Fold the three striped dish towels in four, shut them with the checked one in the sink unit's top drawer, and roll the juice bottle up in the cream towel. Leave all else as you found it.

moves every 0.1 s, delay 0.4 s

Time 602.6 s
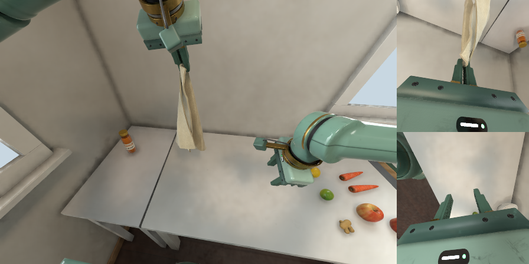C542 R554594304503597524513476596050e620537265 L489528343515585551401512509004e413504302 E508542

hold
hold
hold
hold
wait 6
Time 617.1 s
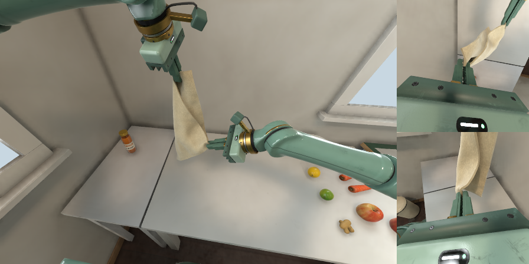C542 R505587328425553540533477592003e610563272 L484536348518587546468549419004e407502299 E508542

R511498503501501494500 L498506502496485492500
R510497503501501494500 L498507502496485492500
R511497503501502494500 L498507502496485492500
R511497504501502494500 L498507502496486492500
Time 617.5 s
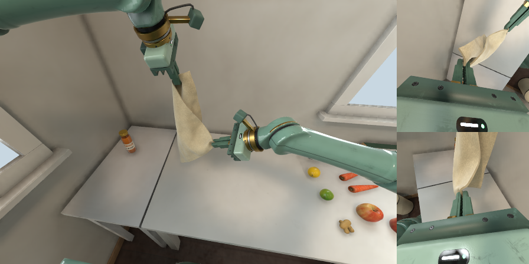C542 R511586330432558544534471590003e612560271 L482539349519587545496547412004e406503298 E508542

R511498504501501494500 L498507502496486492500
R511497504501501494500 L498507502496485492500
R510497503501502495500 L498506502496486493500
R506498501500501497500 L499504500498491496500
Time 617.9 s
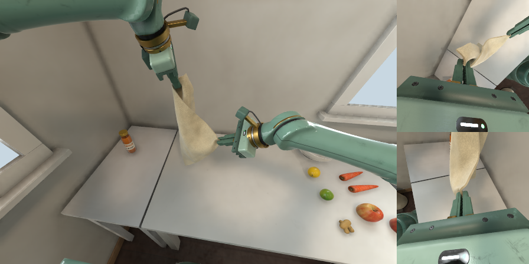C542 R515586331438563546533467589003e613557271 L482542350519588544518541411004e405503298 E508542

R502499500
hold
hold
hold
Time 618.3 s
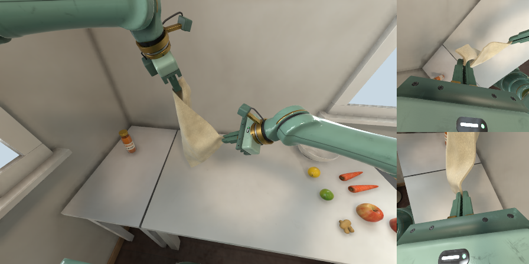C542 R520585333445568549532463587003e614554271 L481545351520588543543531415004e404503298 E508542

hold
R504498501500501498500 L499503501498494496500
R509497503500501495500 L499506502496488493500
R510496504500501494500 L499508502496485492500e500497498
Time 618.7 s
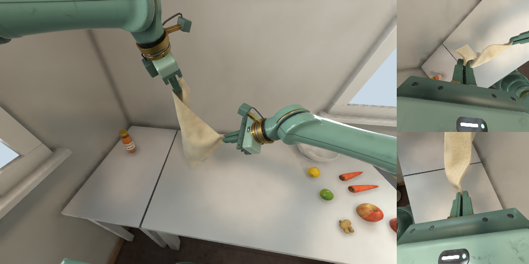C542 R520585333445568548531464588003e614553271 L481545351520588543544531416004e404503298 E508542

R510495504500501494500 L499508501496484493500e500497498
R510496503500501495500 L499508501496485493500
R510496504500501494500 L499508501496485492500
R509496504500501494500 L499508501496485492500
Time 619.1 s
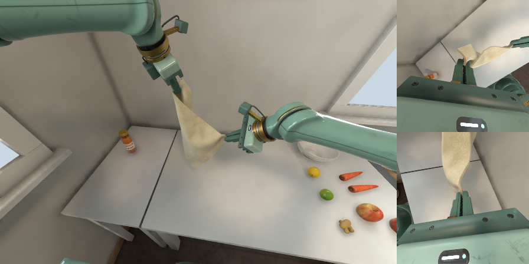C542 R522584334448570549531462587003e614552272 L481547352520589542555525420004e404504298 E508542

R509495504500501495500 L499508501496485493500
R510496504499501495500 L499508501496485493500
R510496504499501495500 L500508501496485493500
R508496504499500495500 L500508501495485493500
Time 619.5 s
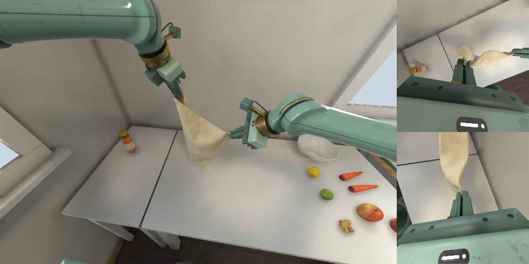C542 R527582336455575549529460587003e614548272 L480551353521589541574513434004e404503298 E508542

R507495504499500495500 L500509501495485492500
R507495504498501495500 L501509501496485492500
R508495504498501495500 L500508501496485493500
R508495504499501495500 L500508501496485493500
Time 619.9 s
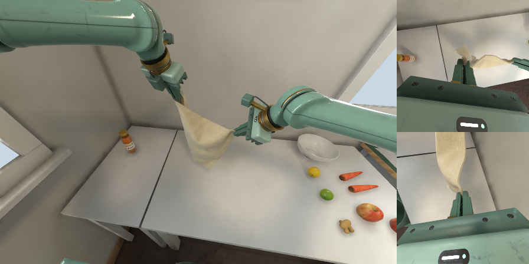C542 R531581338461578549527459587003e614545273 L480555353521589540588501452004e404504298 E508542

R508496503499500495500 L501508501496485493500
R507495504499500496500 L501508500496485493500
R506495504499501497500 L500507500496485493500e503496499
R506496503498501497500 L501507500495485493500
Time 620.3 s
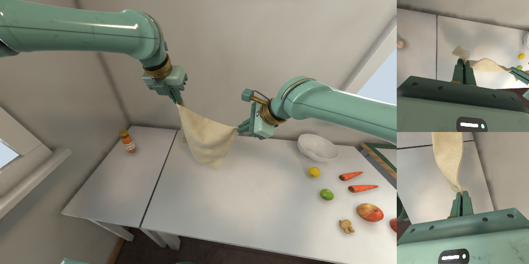C542 R534579340468582547524459588003e613542274 L480559354522590539596488473004e405504299 E508542

R506496503498500496500 L501507500495484493500
R505496503499500496500 L501507501496485493500
R505495504499500496500 L501507501496485493500
R506495504498500497500 L501507500495485493500
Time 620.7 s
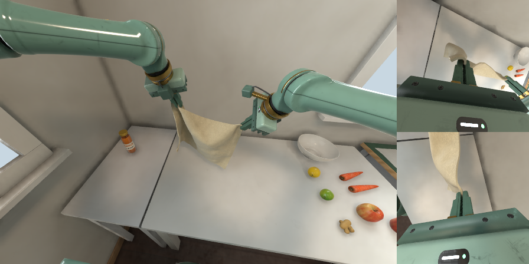C542 R537577341472584546523459588003e612539275 L481562355522590538597479493004e405504299 E508542

R506496503498500497500 L501507500495485493500
R505496503498500497500 L501507500496485494500
R504496503499500497500 L501506500496484494500
R504496502499500498500 L501505500495484494500
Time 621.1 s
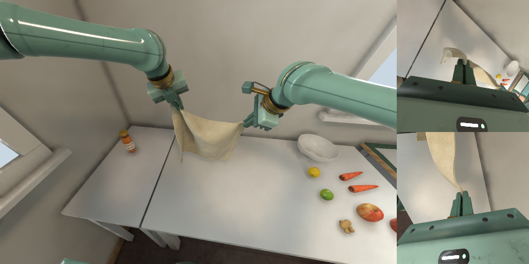C542 R539576343477587544520460590003e610536276 L481566355523590537593468520004e407503299 E508542

R504496502499500498500 L501505500495485493500
R504496503498500498500 L502505500495485493500
R503497502498500498500 L501505500495485494500
R503497502499500498500 L501505500496485494500
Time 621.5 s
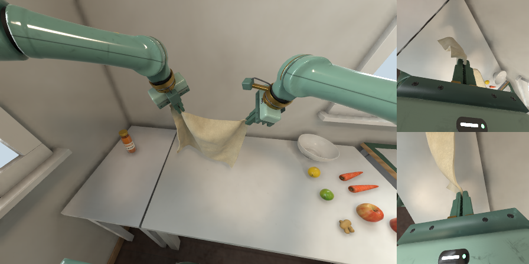C542 R541574345481589542519462590003e609534277 L482568355523590536584463540003e408503300 E508542

R503497502499500498500 L501504500496486494500
R502497501 L500502499497491496500
L500501499
hold
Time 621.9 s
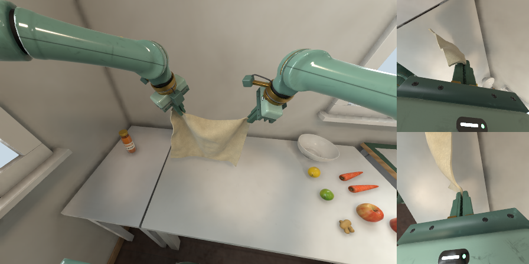C542 R543573346483591539518464591003e608533278 L482571356524591534566459563003e410503300 E508542

hold
hold
hold
hold
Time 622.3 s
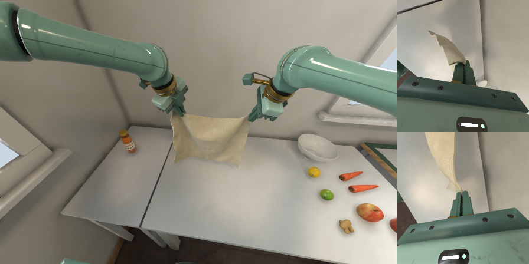C542 R544572347485591538517464592003e607532278 L483572356525591533557459571003e410503300 E508542

hold
hold
hold
hold
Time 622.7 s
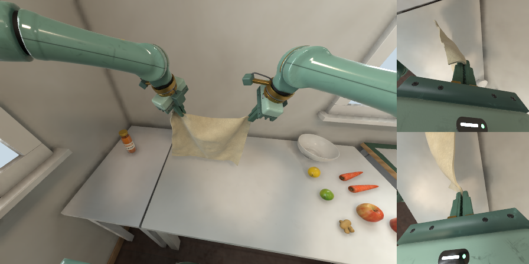C542 R544572347485591538517464592003e607532279 L483572356525591533557459571003e410503300 E508542

hold
hold
hold
hold
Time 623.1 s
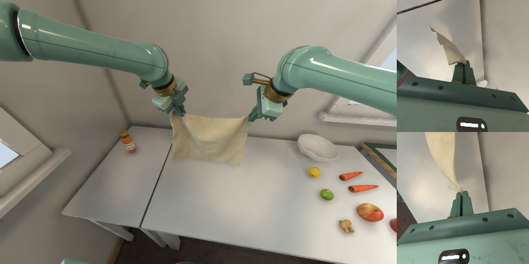C542 R544572347485591538517464592003e607532278 L483572356525591533557459571003e410503300 E508542

hold
hold
hold
hold
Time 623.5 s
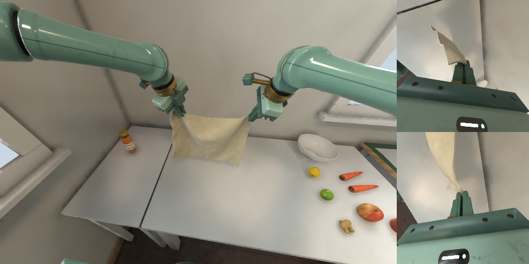C542 R544572347485591538517464592003e607532278 L483572356525591533557459571003e410503300 E508542

hold
hold
hold
hold
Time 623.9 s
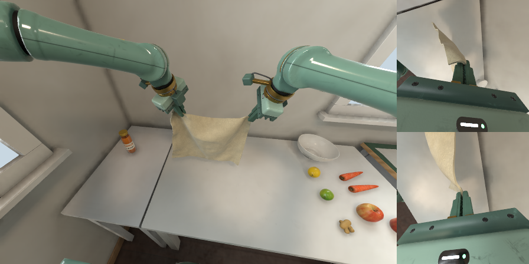C542 R544572347485591538517464592003e607532278 L483572356525591533557459571003e410503300 E508542

hold
hold
hold
hold
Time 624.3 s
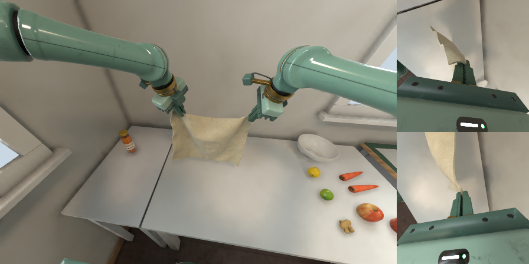C542 R544572347485591538517464592003e607532278 L483572356525591533557459571003e410503300 E508542

hold
hold
hold
hold
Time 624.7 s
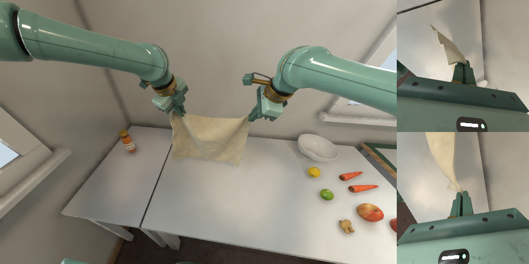C542 R544572347485591538517464592003e607532278 L483572356525591533557459571003e410503300 E508542

hold
hold
hold
hold
